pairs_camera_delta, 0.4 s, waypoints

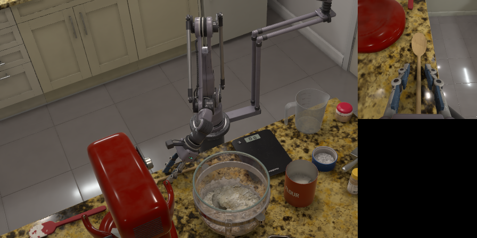R -36 202 1802, -54 74 41, -34 -64 69, 38. Camera 2345, -9 -71 -70

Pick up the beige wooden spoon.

position x=-8 y=+5 z=+5 rotation rx=-0.1 ry=-0.1 rz=+0.1 grip=-1
